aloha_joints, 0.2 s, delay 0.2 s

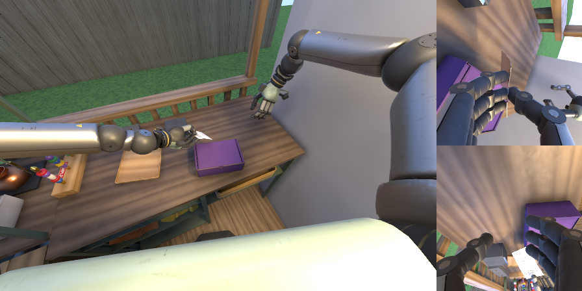R joints 108 36 -122 67 -62 42 -56, 652 -253 196, -2 41 -91, -100 -5 -1, 43, tips 0 -31 145, 23 30 147, 0 29 147, -23 30 146. L joints 102 48 -127 124 -7 -24 -83, 561 46 172, 56 -60 -58, 39 -42 82, 0, tips 0 5 144, 23 -10 147, 0 -7 142, -23 -10 147. Torso joints 761. Base. Head -7 53. Camera 129 -8 657, 59 -8 -80, -12 -99 0
[1.775, 0.843, -2.214, 2.160, -0.120, -0.427, -1.456, 0.00, 0.000, 0.005, 0.144, 0.023, -0.010, 0.147, 0.000, -0.007, 0.142, -0.023, -0.010, 0.147, 1.889, 0.634, -2.128, 1.167, -1.079, 0.738, -0.982, 0.34, 0.000, -0.031, 0.145, 0.023, 0.030, 0.147, 0.000, 0.029, 0.147, -0.023, 0.030, 0.146, 0.761, 0.000, 0.000, 0.000, -0.125, 0.925]

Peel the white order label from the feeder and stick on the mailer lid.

[1.740, 0.791, -2.151, 1.991, -0.153, 0.115, -1.743, 0.00, 0.000, -0.006, 0.138, 0.023, -0.010, 0.147, 0.000, 0.006, 0.135, -0.023, -0.010, 0.147, 1.889, 0.633, -2.128, 1.166, -1.079, 0.738, -0.982, 0.34, 0.000, -0.031, 0.145, 0.023, 0.030, 0.147, 0.000, 0.029, 0.147, -0.023, 0.029, 0.146, 0.761, 0.000, 0.000, 0.001, -0.127, 0.927]
